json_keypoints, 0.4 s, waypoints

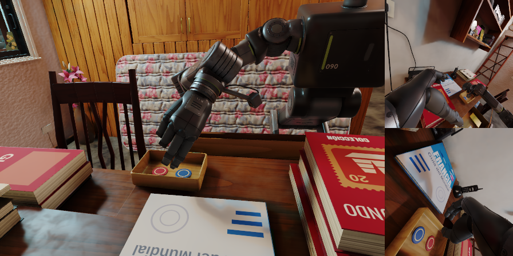R 555 -468 780, 0 -51 -86, 100 -4 2, 25, tips 15 27 124, 23 66 125, 6 67 125, -10 40 66, -22 39 60. L 456 21 1091, -21 -85 -49, -94 31 -12, 96, tips 15 12 123, 21 -106 124, 4 -106 125, -13 -107 122, -28 -104 102. Camera 945 -339 1024, -89 -20 -41, -19 98 -5
{"right": {"points": [555.5, -405.8, 882.8, 533.0, -466.8, 779.5, 577.5, -468.4, 780.3], "thumb": [14.6, 27.1, 123.9], "index": [23.3, 66.3, 125.5], "middle": [6.0, 66.9, 125.2], "ring": [-9.9, 40.4, 66.0], "little": [-21.6, 39.3, 59.6]}, "left": {"points": [481.6, 122.4, 1149.7, 401.4, 38.5, 1084.1, 510.9, 3.1, 1098.0], "thumb": [15.0, 11.9, 123.1], "index": [21.1, -105.6, 124.2], "middle": [4.0, -106.2, 125.3], "ring": [-12.6, -106.9, 121.5], "little": [-28.2, -104.4, 102.2]}}

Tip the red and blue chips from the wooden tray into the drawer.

{"right": {"points": [556.8, -404.4, 882.7, 533.8, -466.5, 780.1, 578.4, -467.8, 780.6], "thumb": [14.6, 26.9, 123.9], "index": [23.3, 66.4, 125.5], "middle": [6.0, 67.1, 125.3], "little": [-21.4, 39.3, 59.7]}, "left": {"points": [480.5, 122.1, 1150.1, 400.4, 38.2, 1084.5, 510.0, 2.7, 1098.6]}}
